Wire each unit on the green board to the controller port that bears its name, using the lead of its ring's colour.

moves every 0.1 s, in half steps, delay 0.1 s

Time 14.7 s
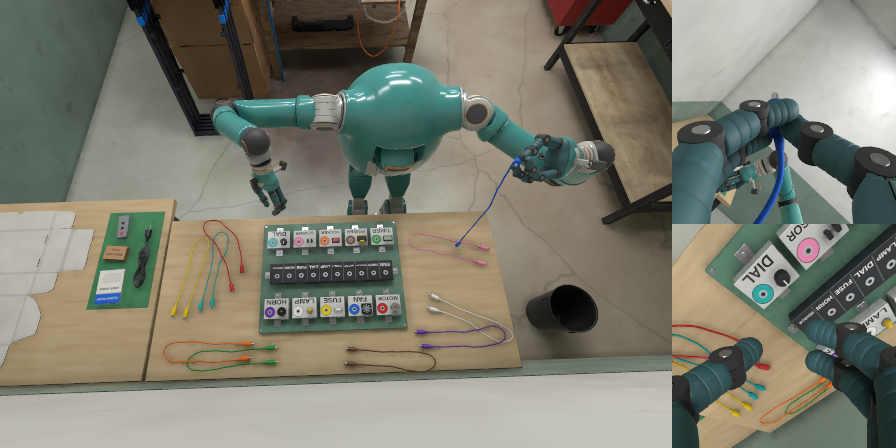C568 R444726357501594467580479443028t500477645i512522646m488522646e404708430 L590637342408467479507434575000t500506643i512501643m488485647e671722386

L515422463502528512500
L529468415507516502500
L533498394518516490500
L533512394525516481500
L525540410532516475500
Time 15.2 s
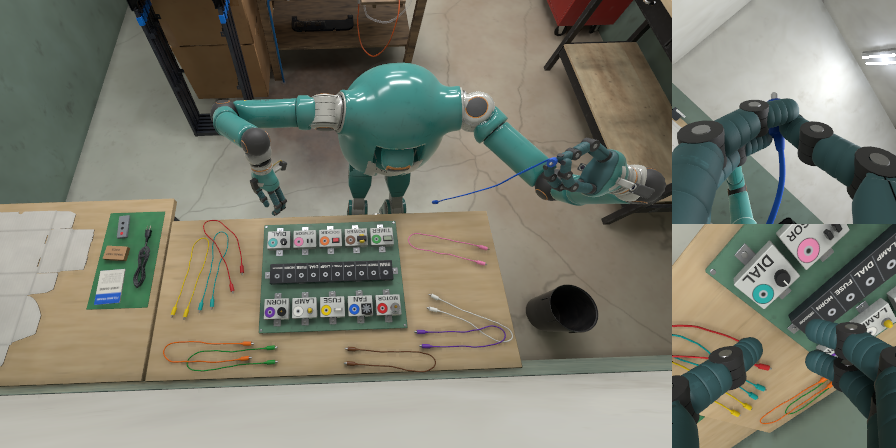C568 R444726357501594467580479443028t500477645i512522646m488522646e404708430 L596624326406465499526427564000t500506643i512501643m488485647e655710367

L512584433539518470500
L496616457543518465500t500485492i500508496m500520492
L479628480544516462500t500484491i500509495m500521491
L461628496544514462500t500483490m500522490
L446626501546510460500i500510494
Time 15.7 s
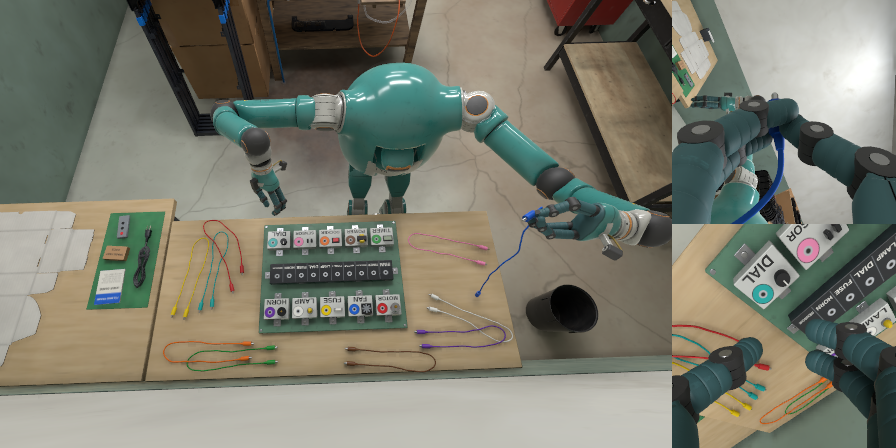C568 R444726358501594467580479443028t500477645i512522646m488522646e404708430 L595652314400493507508404527000t500506643i512501644m488485647e652704365

L437620502546508460500
L431618502546504460500
L425620502543502458500t500485492i500508496m500520491
L425614502541500459500t500484491i500509495m500521490
L425614502543496457500t500483491i500510495m500522490
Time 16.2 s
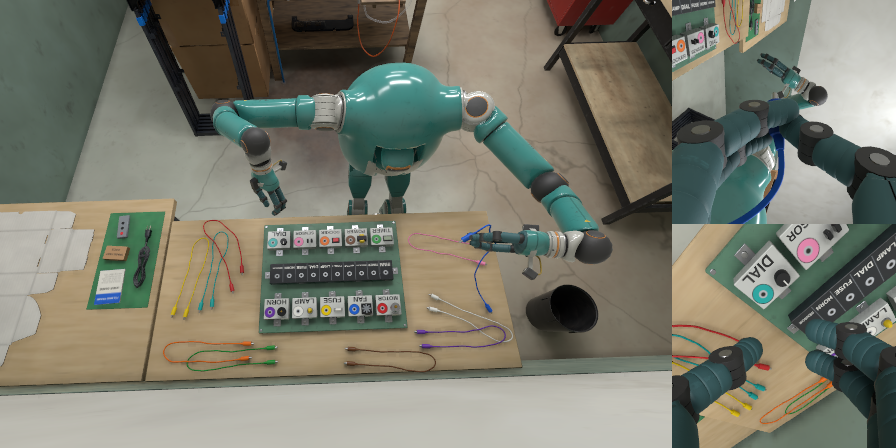C568 R444726358501594467580479443028t500477645i512522646m488522646e404708430 L577687315405525516472405484000t500506643i512501643m488485647e652711365

L423614502540492455500
L423616502540490455500
L423616502537486454500
L425616502535484453500
L427616501535482453500
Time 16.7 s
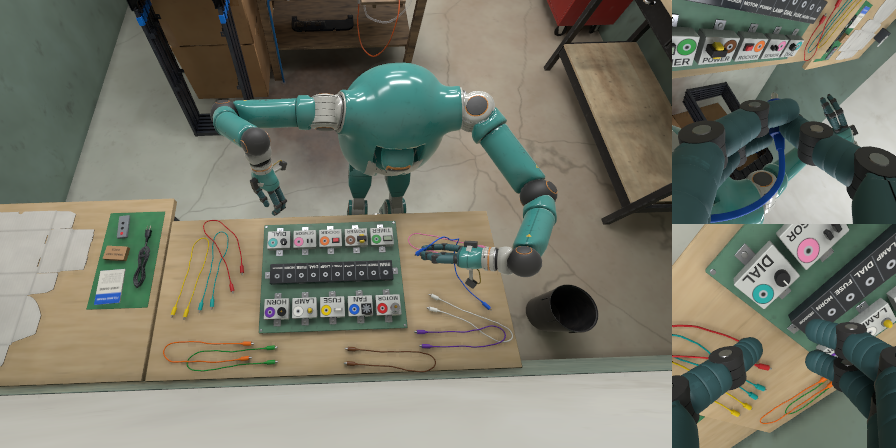C568 R444726358501594467580479443028t500477645i512522646m488522646e404708430 L556719316420555524442437448000t500506643i512501644m488485647e643712360

L433614501532480456500
L446612501526478458500
L460600500522480463500
L475580500514484472500
L487564500509490482500
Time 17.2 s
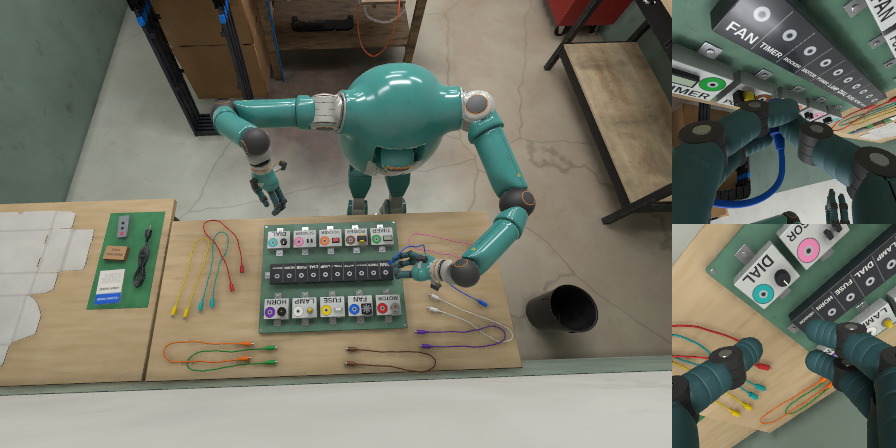C568 R444726358501594467580479443028t500477645i512522646m488522646e404708430 L541749316440575529437478425000t500506643i512501644m488485647e627714354

L496552499504496492500t500488494i500506497m500518493
L500544500t500494497i500501499m500513495
L500540500
L500530500t500494497i500501499
L500514500t500493497m500512495
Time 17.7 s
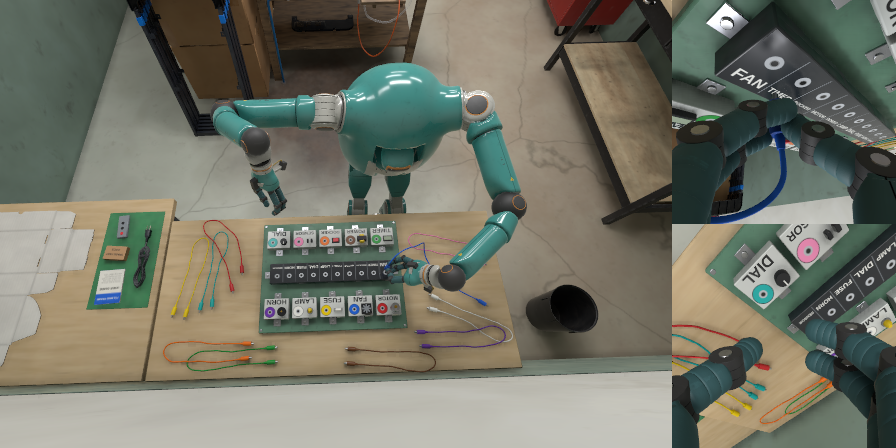C568 R444726358501594467580479443028t500477645i512522646m488522646e404708430 L540762316444577529438484423000t500507644i512500644m488485647e623719354

hold
hold
hold
L508506491498500501500
L514514485496500501500
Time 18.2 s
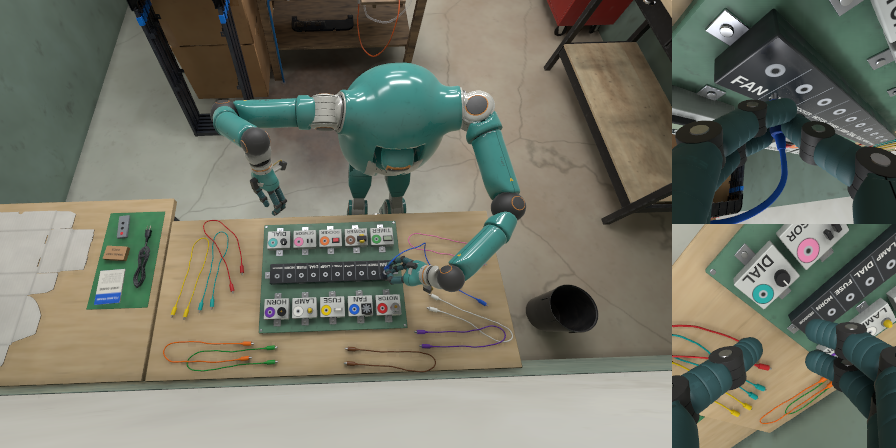C568 R444726358502594467580479443028t500477645i512522646m488522646e404708430 L540764316443577529438483423000t500507644i512500644m488485647e623720354

L511518488
L503516495
L499514498
L500512500
L500508500
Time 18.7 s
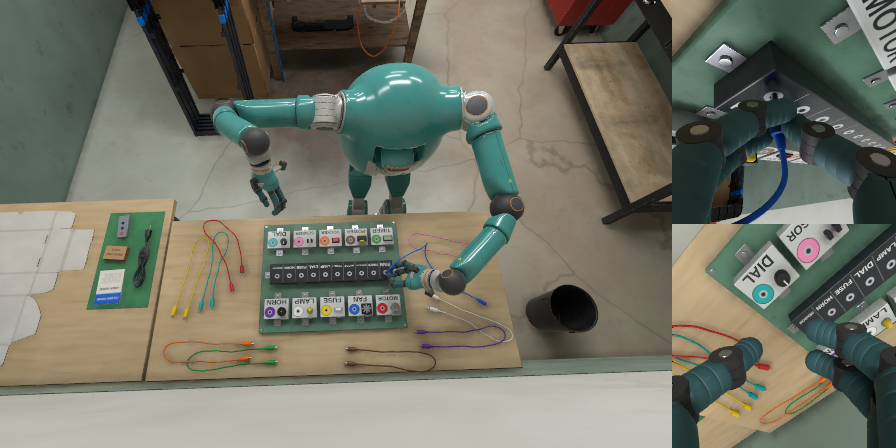C568 R444726358502594467580479443028t500477645i512522646m488522646e404708430 L542768314443577528438482423000t500507644i512500644m488485647e623722354

Lt500491496i500503499m500512496
Lt500489495i500505498m500514495
Lt500487494i500506497m500516494
Lt500484491i500509495m500518492
L500508500t500482490i500510494m500520491
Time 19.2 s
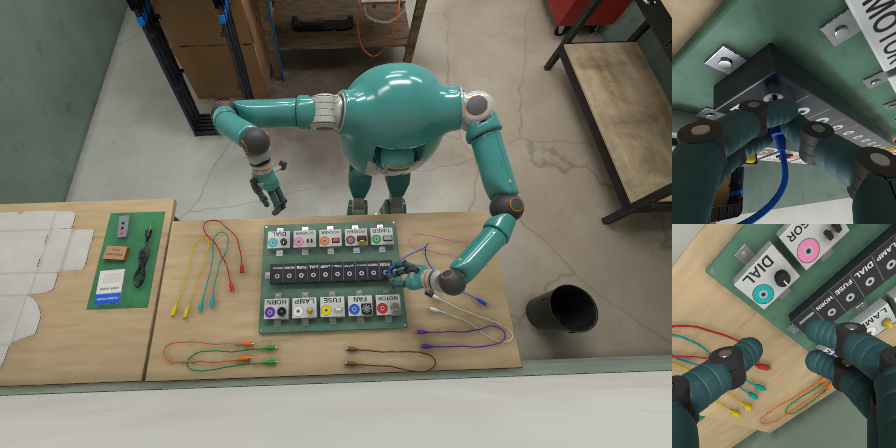C568 R444726358501594467580479443028t500477645i512522646m488522646e404708430 L542768314443577528438482423000t500507644i512501644m488486647e623722354

L499510498503500501500t500481489i500510494m500521491
Lt500482490
hold
hold
L501500502
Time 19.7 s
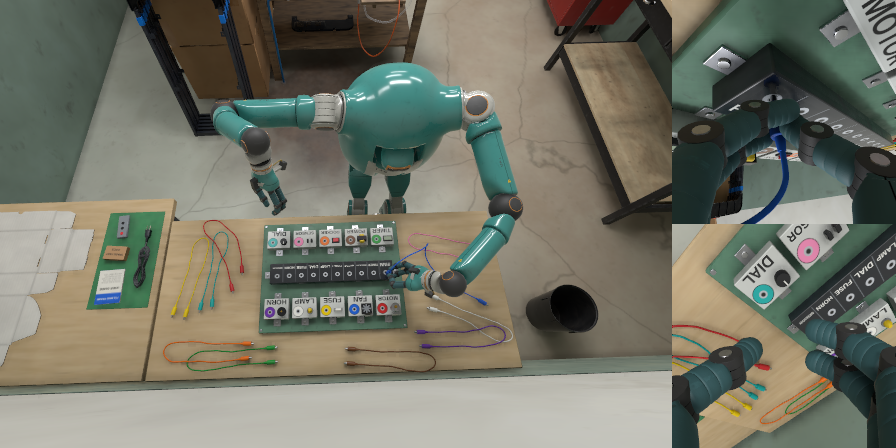C568 R444726358501594467580479443028t500477645i512522646m488522646e404708430 L542768313442576529438482423000t500506643i512502643m488486647e623722354

L501492502
L500484500
L500480500t500487493i500505497m500517493
L500488500t500493497i500501500m500512496
L500496500t500494498
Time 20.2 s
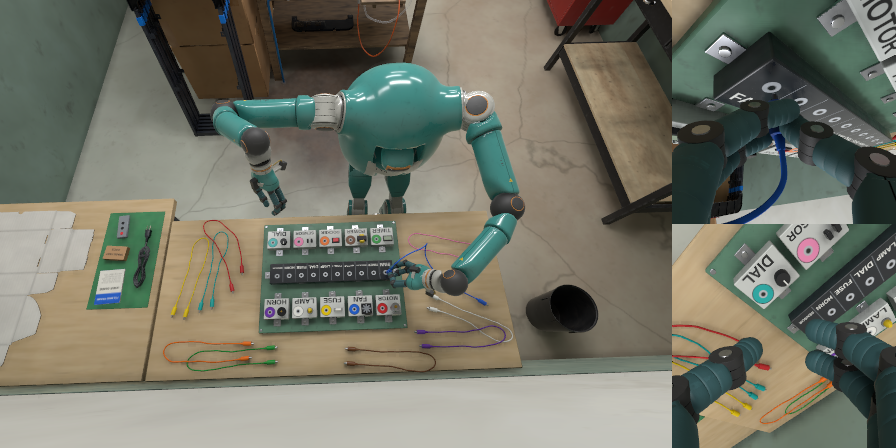C568 R444726358502594467580479443028t500477645i512522646m488522646e404708430 L542765314442577529438482423000t500506643i512501643m488485647e623721354

Li500501500
Lt500493497
hold
L500502500
L499506503501500504500
L497512505502500506500
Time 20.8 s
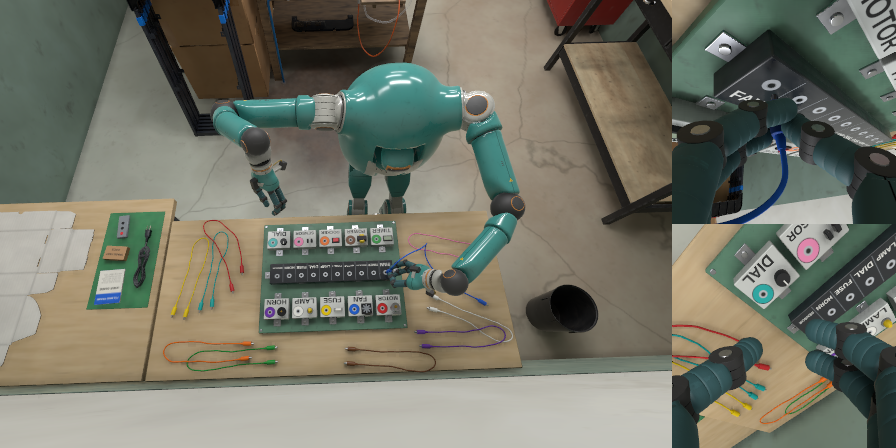C568 R444726358501594467580479443028t500477645i512522646m488522646e404708430 L542765313442577529438482423000t500507644i512500644m488485647e623721354

L499512503
L500510500
L500512500
L500512500
hold
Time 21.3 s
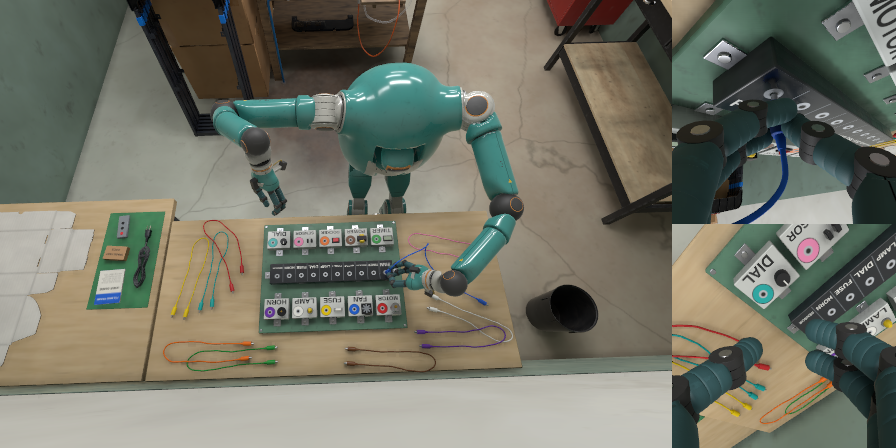C568 R444726358501594467580479443028t500477645i512522646m488522646e404708430 L542768314440575529439481423000t500507644i512500644m488485647e624723354

Lt500490495i500503498
Lt500488494i500505498m500514495
Lt500486493i500507497m500516494
L500504500t500482490i500510495m500520492
L498510501499500496500t500474483i500516490m500527487
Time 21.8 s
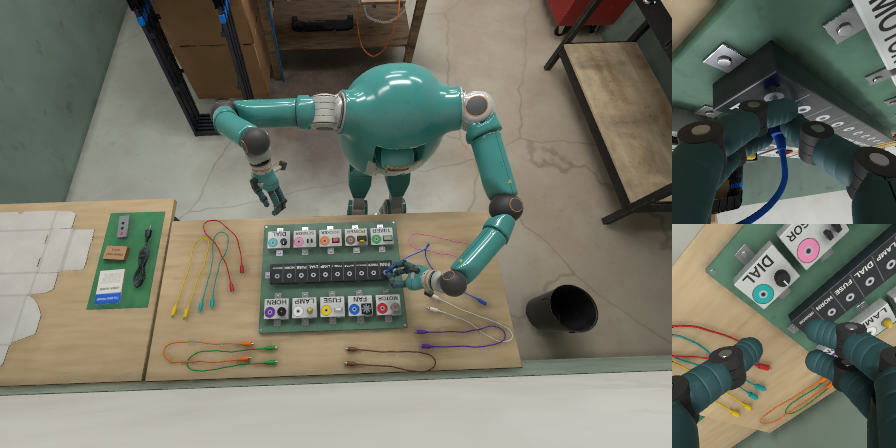C568 R444726358501594467580479443028t500477645i512522646m488522646e404708430 L542769314440575529439481423000t500506644i512501644m488485647e624723355

L496516501496500493500t500473482i500517489m500529486
L496520501495500491500
L496522501497498491500
L498522501m500529485
hold
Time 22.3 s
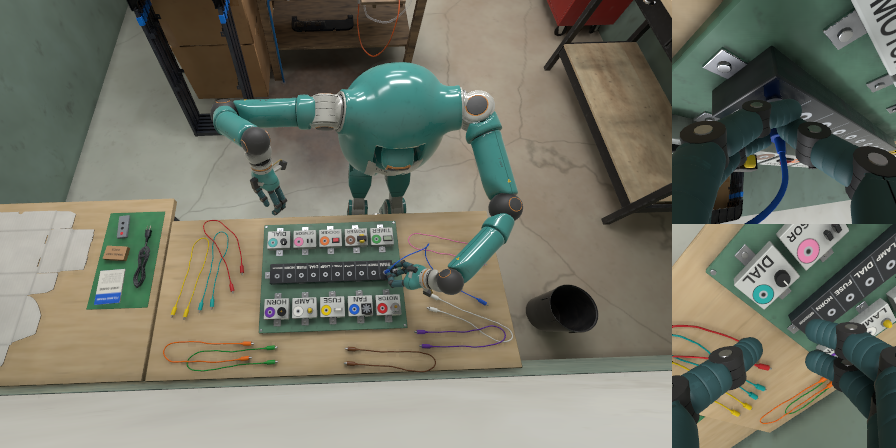C568 R444726358501594467580479443028t500477645i512522646m488522646e404708430 L541770314444578527438482423000t500504643i512503643m488486647e623722354

L500510500
L500502500
L500502500
hold
hold
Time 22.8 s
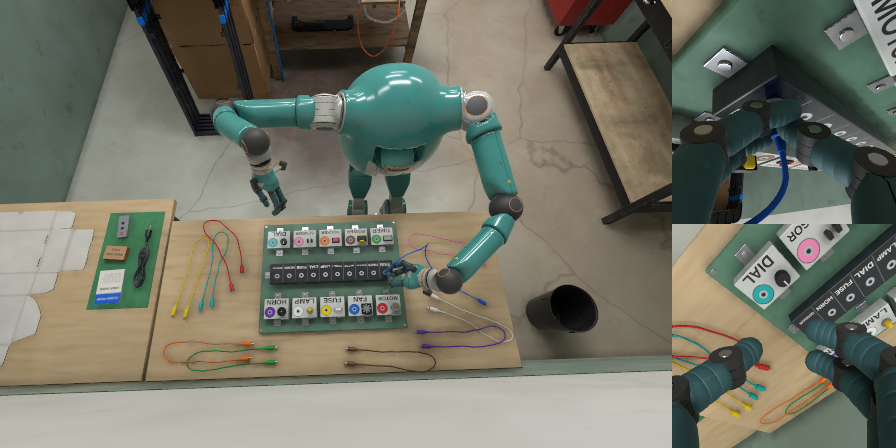C568 R444726358501594467580479443028t500477645i512522646m488522646e404708430 L541770314445579527438483423000t500504643i512503643m488486647e623722354

hold
L499510503497500497500
L499518503494500496500
L499524503
L499530503497500497500
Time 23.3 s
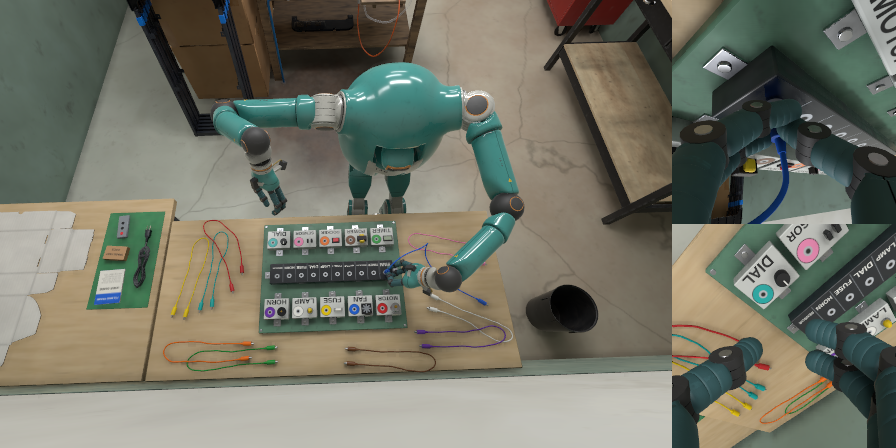C568 R444726358501594467580479443028t500477645i512522646m488522646e404708430 L541770315445580525438482424000t500504643i512503643m488486647e623722354

hold
L500516500
L500504500m500526487
L498494501
L497492499
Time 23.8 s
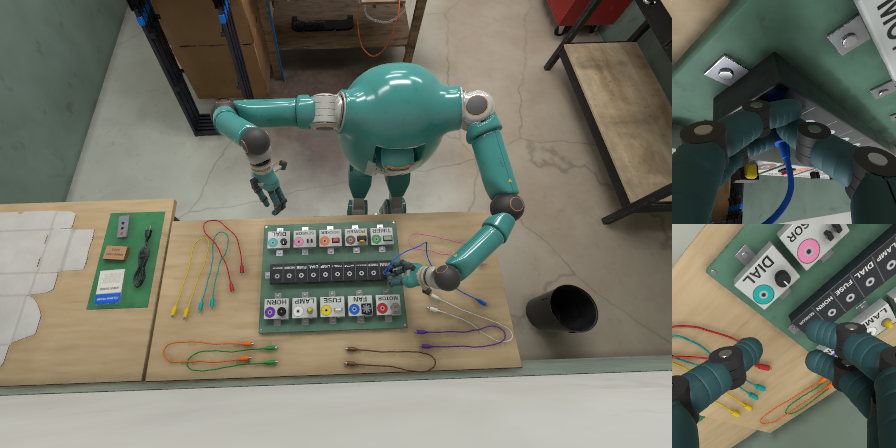C568 R444726358501594467580479443028t500477645i512522646m488522646e404708430 L541771315446581524438481424000t500504643i512503643m488488646e624722354

Lt500477485i500514492m500524489
Li500515491m500525488
Lt500476483i500516490m500527487
L500496500500500500500
hold
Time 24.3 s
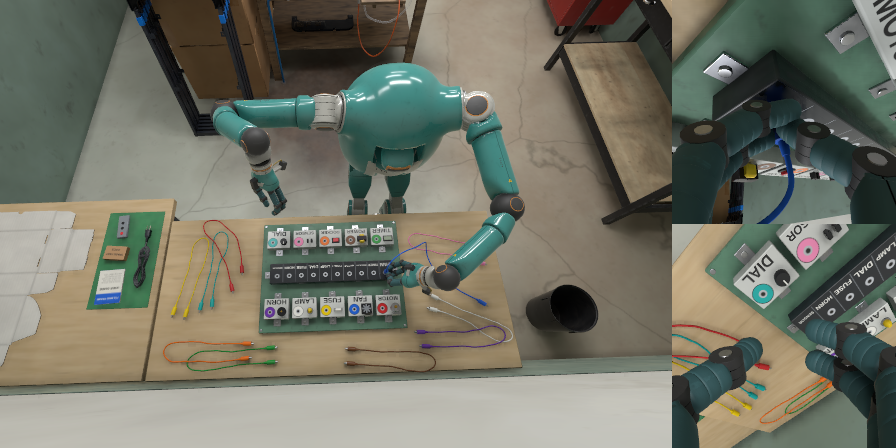C568 R444726358501594467580479443028t500477645i512522646m488522646e404708430 L541771315447581524438482424000t500504643i512503643m488488646e624722354

Lt500481488i500512493m500520491
Lt500493497i500504498m500507498
Lt500501500i500499500m500499500
Lt500502500i500498500m500498500
Lt500503499i500498499m500497499
Lt500504499i500497499m500497499
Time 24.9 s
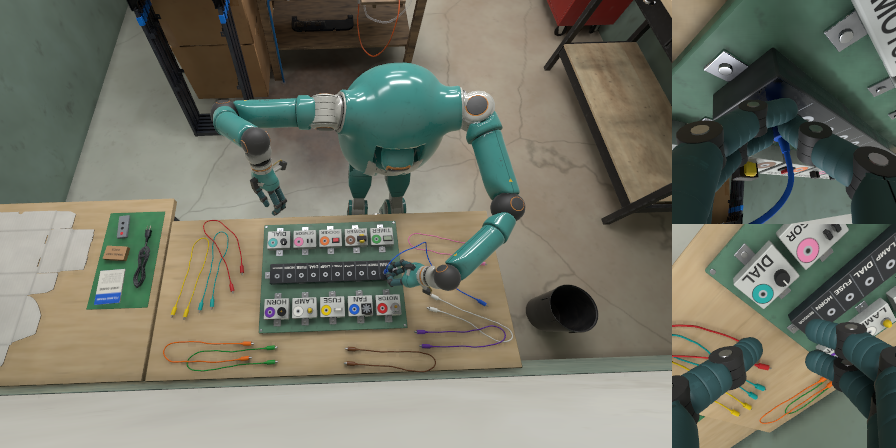C568 R444726358501594467580479443028t500477645i512522646m488522646e404708430 L541770315447581524438481424000t500505643i512500644m488486647e624721354

Lt500509501i500487502m500493499
Lt500510503i500485503m500495500
Lt500508503i500487503m500499500
Lt500505502i500492502m500502500
hold
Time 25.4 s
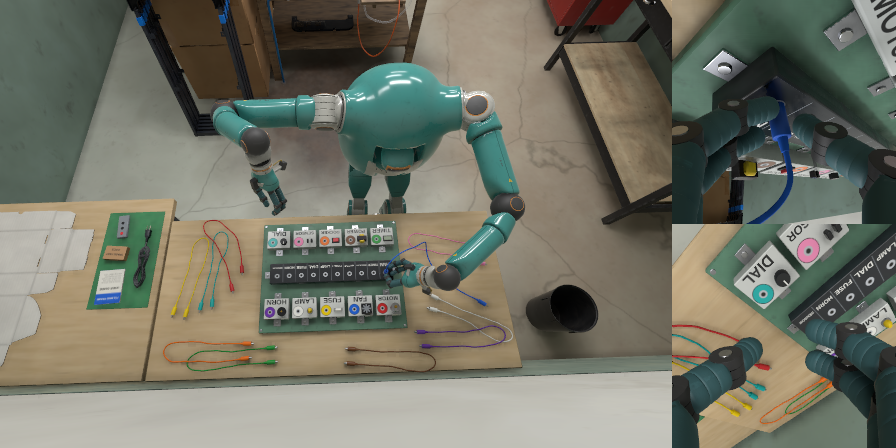C568 R444726358501594467580479443028t500477645i512522646m488522646e404708430 L541770315447581524438482424015t500516645i512487645m488480646e624721354

Lt500502500
hold
Li500499500
hold
L500496500t500501500i500498500m500499500
L504480499
L511458494i500499500
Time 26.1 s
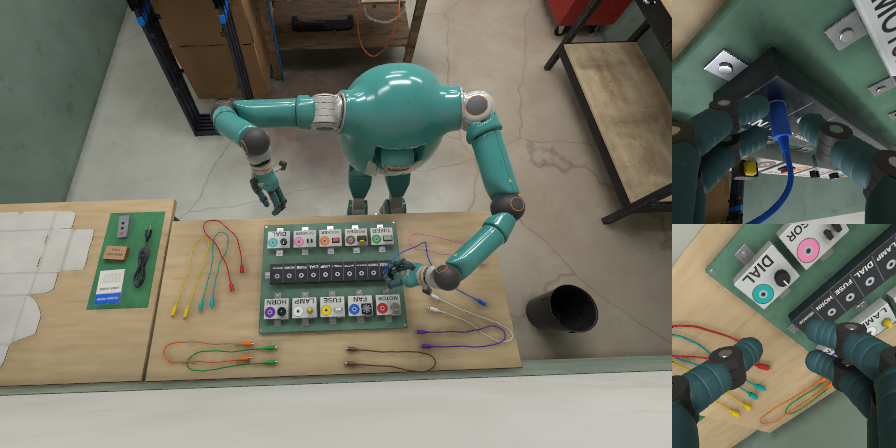C568 R444726358501594467580479443028t500477645i512522646m488522646e404708430 L541770315447581524438482424020t500519645i512482646m488482646e624721354

L520432491
L532412487499502496500
L558414483490504482500
L585428478478506465500
L606448476471508451500
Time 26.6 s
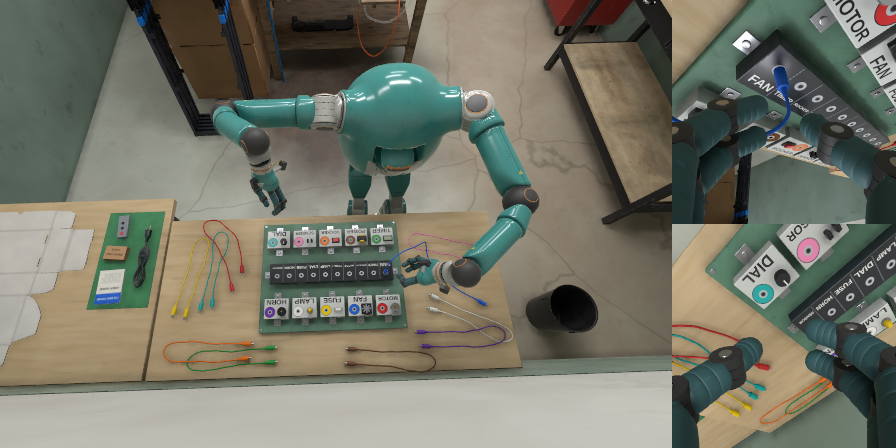C568 R444726358502594467580479443028t500477645i512522646m488522646e404708430 L552750311455587520435483426021t500519645i512482647m488481646e627710353

L616472474469510443500
L615490473469512437500
L611500474467512433500
L608516475469512430500
L606532476471512430500
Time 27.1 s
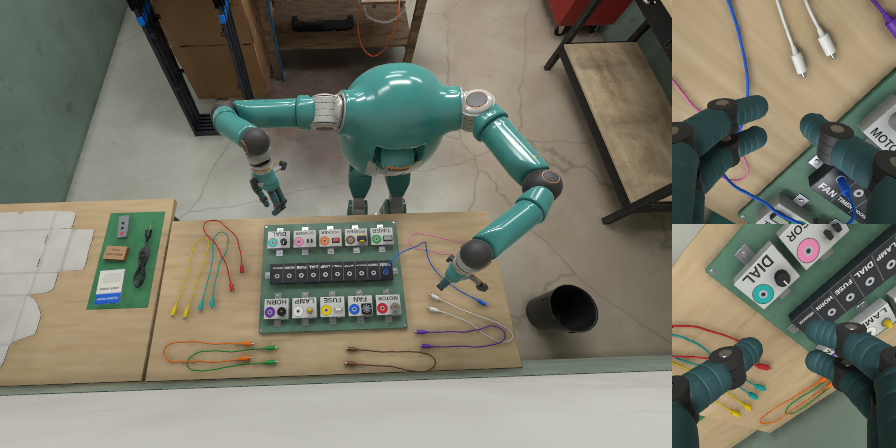C568 R444726358502594467580479443028t500477645i512522646m488522646e404708430 L585745304512599493423505436021t500519645i512482647m488481646e633692356

L599552476473512431500
L592570478474510435500e492514494
L578580483479508442500
L564576483482506453500
L550568486488504464500
